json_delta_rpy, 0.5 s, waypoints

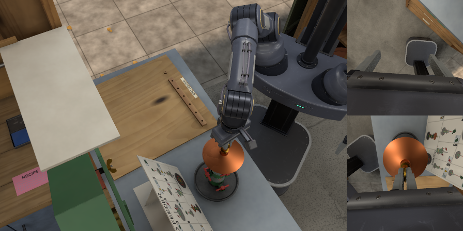R 601 -89 321, 0 1 -100, 91 -41 0, 5. L 423 282 301, 0 0 -100, 0 -100 0, 110. Base. Camera 1114 30 1306, -45 -27 -85, -53 85 0

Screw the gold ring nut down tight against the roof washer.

{"right": {"position": {"x": 0.4, "y": -1.6, "z": -1.1}, "rotation": {"roll": 0.0, "pitch": 0.0, "yaw": -24.4}, "grip": 0.00}, "left": {"position": {"x": 0.1, "y": -0.6, "z": 0.1}, "rotation": {"roll": 0.1, "pitch": 0.0, "yaw": 0.0}}}
